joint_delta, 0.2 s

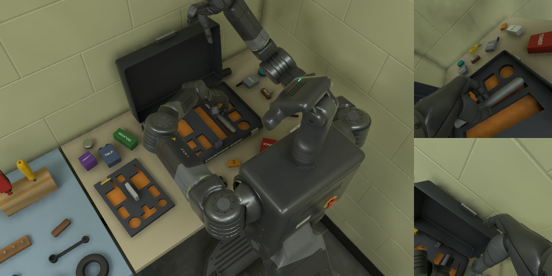R joints 82 6 -27 74 25 -111 26, 600 -116 401, 0 0 -100, 100 0 0, 96, tips 15 -12 123, 21 106 124, 4 106 125, -13 107 122, -28 104 102. L joints 85 1 -112 60 125 -38 -48, 491 -124 49, 1 0 -100, -1 100 0, 15, tips 16 -31 124, 24 -61 125, 7 -61 125, -10 -43 56, -22 -42 51. Torso joints 355. Base. Camera -266 476 1268, 46 -33 -82, -58 -81 0

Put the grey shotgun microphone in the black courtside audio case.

L492496504490500495489485t502480494i498510496m499510496r500500500l500500500 B500500500
